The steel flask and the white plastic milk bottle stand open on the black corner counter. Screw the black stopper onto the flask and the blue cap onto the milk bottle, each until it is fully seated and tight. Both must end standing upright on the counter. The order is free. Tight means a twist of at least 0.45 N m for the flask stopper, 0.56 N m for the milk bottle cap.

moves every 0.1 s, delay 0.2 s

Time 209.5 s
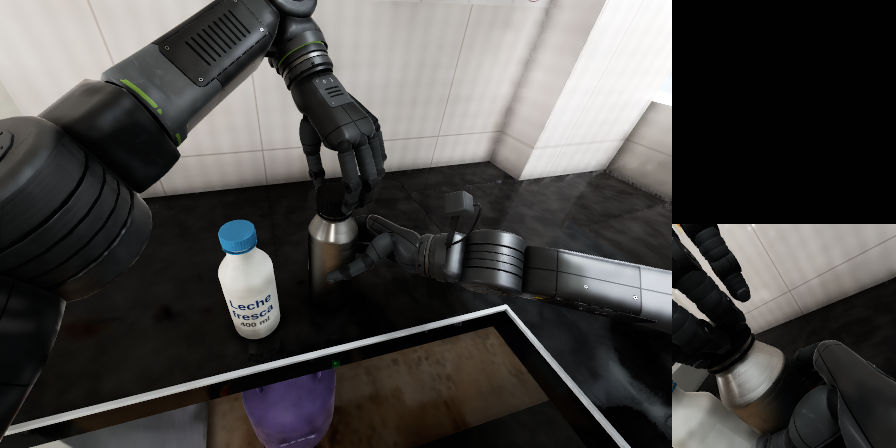C538 R500577330408536483481500598064t516502625i521580625m504581626r487581622l473578609e622561286 L501549329506600500432504573043t514483624i521423626m504425626r488432622l473429609e452528287

Lt500502500i499498500m501498500r500497500l500497500
L499499498t500503500i500496500m500496500r500495500l500495500
Rt500530498i500483498m500491498r502496500 Lt500509500i500491500m500491499r500485500l500488500
Lm500493499r500488500l500487500
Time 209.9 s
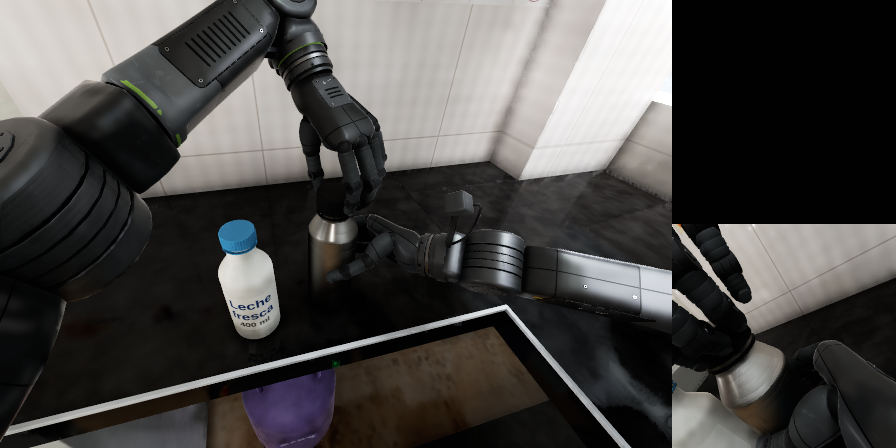C538 R500577330408536483481500598064t516502625i521580625m504581626r487581622l473578609e622561286 L501549329506600500432504573049t514485624i521420626m504421626r488428622l473425610e452528287

Lt501505500i500497500r500490500
Lt501501500
L499499498500489500500
L499499498499474500500e455502501
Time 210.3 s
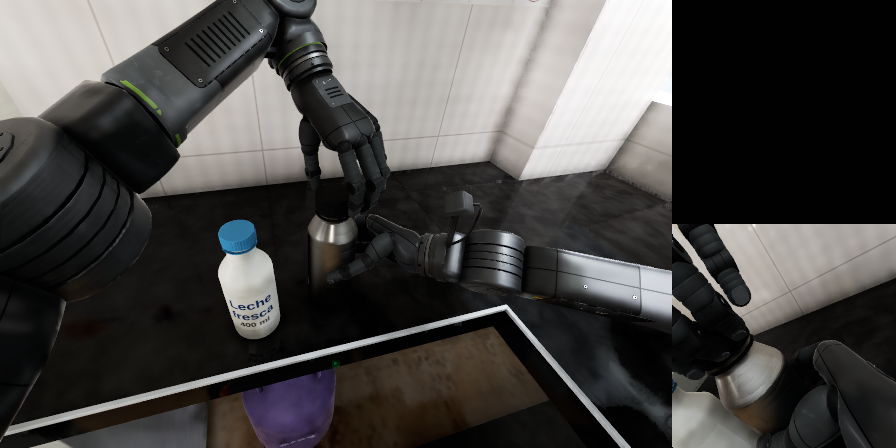C538 R500577330408536483481500598064t515502625i521580625m504581626r488582622l473578609e622561286 L501549329506600499432504573063t515492624i521414626m504415625r488415622l473412610e452528287

L498499498498462500500
L497499497497453500500
L498498497497446500500e439493484
L499498497497442499500
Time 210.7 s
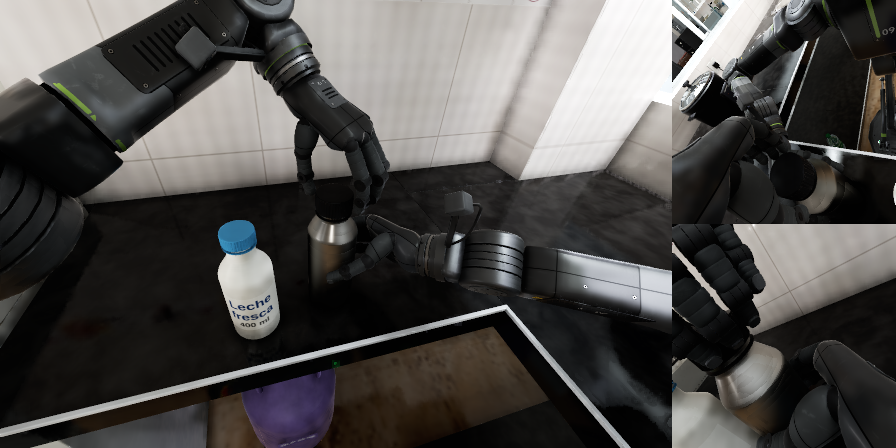C538 R500577330408536483481500598064t515502625i521580625m504581626r488582622l473578609e622561286 L501549329505600500407504537062t515492624i521414626m504414625r488414622l473412610e432529286

L500498497497442499500e458472473
L500498497497443499500
L500498497498443499500
L500498497498444499500e504447467
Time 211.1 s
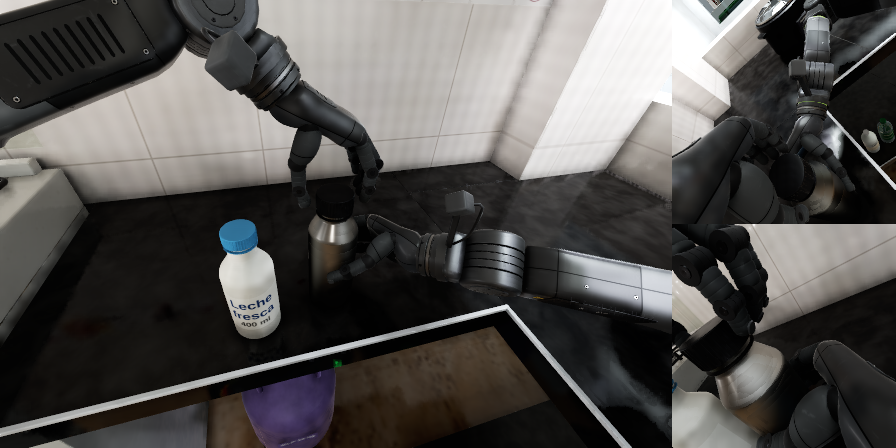C538 R500577330408536483481500598064t515502625i521580625m504581626r488582622l473578609e622561286 L501549329505600499408504460062t515492624i521414626m504414625r488414622l473412610e415519276

Rt502530498r499496499 L500499497498445500500t500498500m500501500r500501500
L499498498497444500500r500502500l500502500e537446469
L500499498497444500500t500492500i500503500m500502500
L499498499499458500500t500498500i500502500m500502500
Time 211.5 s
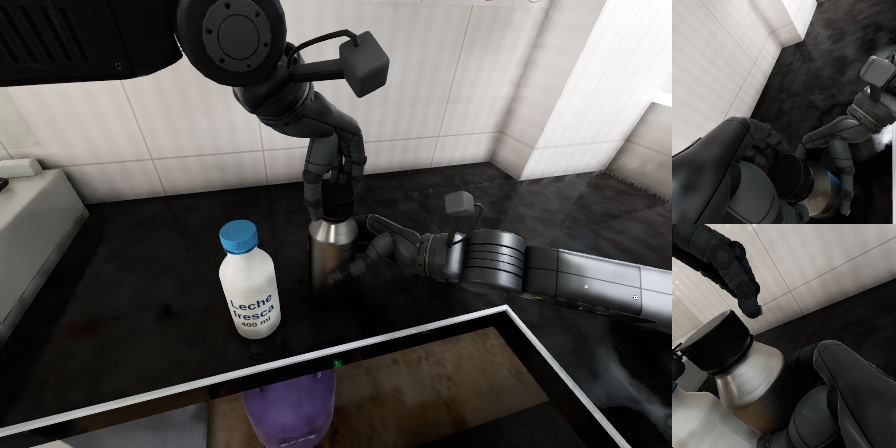C538 R500577330408536483481500598064t515502625i521580625m504581626r487582621l473578609e622561286 L501549329506600499461501408061t515491624i521414626m504415625r488415622l473413610e422499264

L499498499500479500500t500495500
Lt500502500i500501500
Lt499500500i500500499m500501500r500501500
L499499498t500496500i500504500m500505500r500505500l500504500
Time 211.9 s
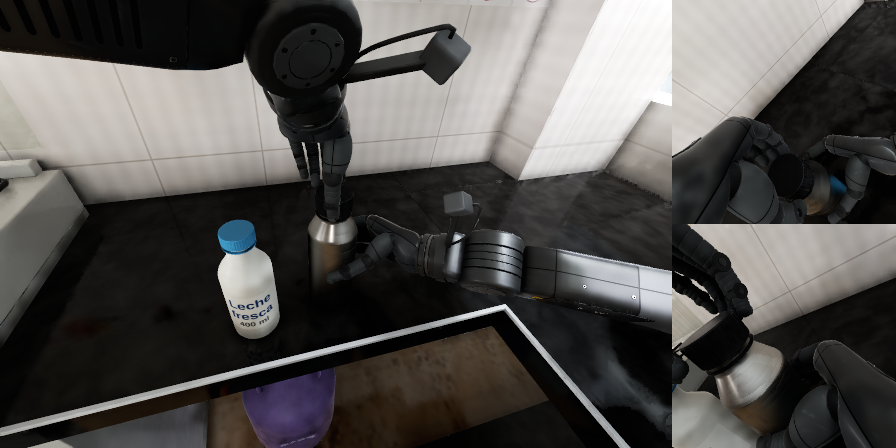C538 R500577330408536483481500598064t515502625i521580625m504581626r487581621l473578609e621561286 L501549329506600500498500400054t515486624i521416626m504417625r488416622l473415610e431491260

Li500505500
Li500505500m500505500r500505500
Lt500496500i500505500m500505500r500505500l500503500
Li501500500m500505500r500505500l500503500
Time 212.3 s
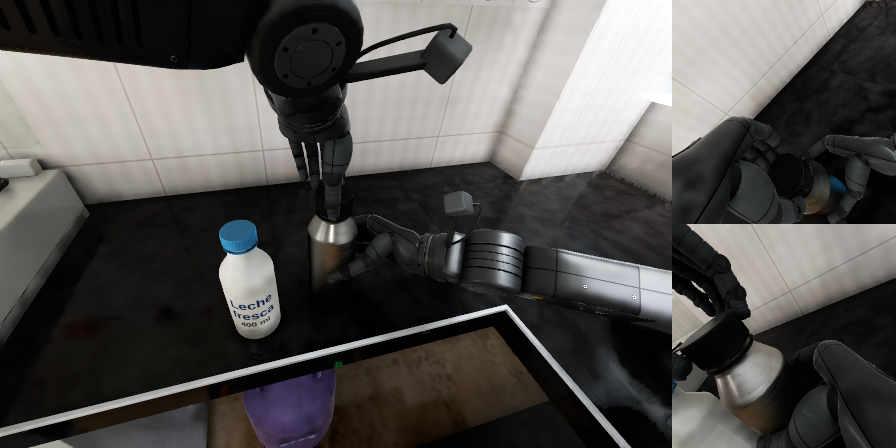C538 R500577330408536483481500598064t515502625i521580625m504581626r487581621l473578609e622561286 L501549329506600500498500400047t515483624i521421625m504422625r488421622l473418610e431491260

Lt500498500i500501500m500501500r500504500l500506500
Lt501486498i500507499m500502499
Lt502475494i499514498m500506498
Lt502470491i499516497m500509497
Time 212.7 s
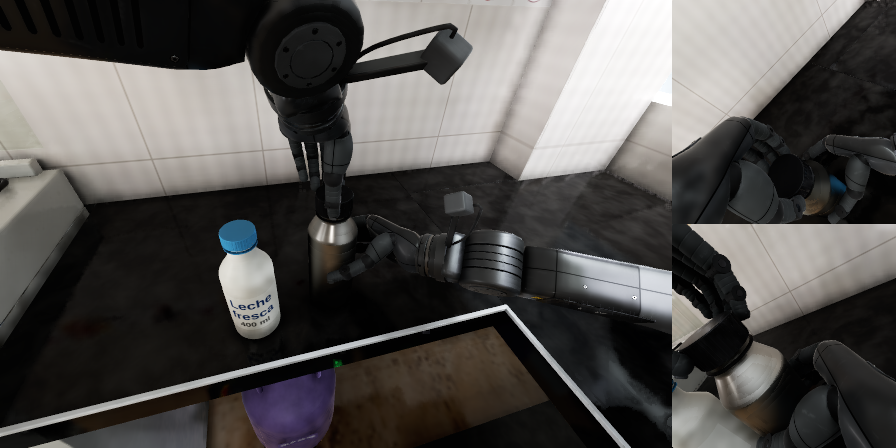C538 R500577330408536483481500598064t515502625i521580625m504581626r487581621l473578609e622561286 L501549329506600500498500400044t515482624i521422625m504423625r488426622l473424610e431491260

Lt502472492i499517497
Lt502471491i500519496m501512497r500503500l500502500
hold
hold
L500499499501522500500e480512507
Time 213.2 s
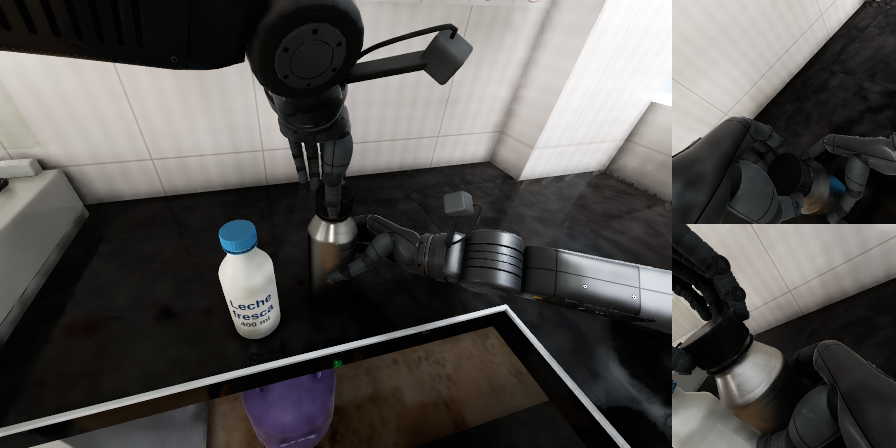C538 R500577330408536483481500598064t515502625i521580625m504581626r487581621l473578609e622561286 L501549329506600500497500400041t515479624i522422625m504423625r488428622l472426610e431491260

L500499498502545500500
L498500499503556500500
L497499499504556499500
L499499499504556499500
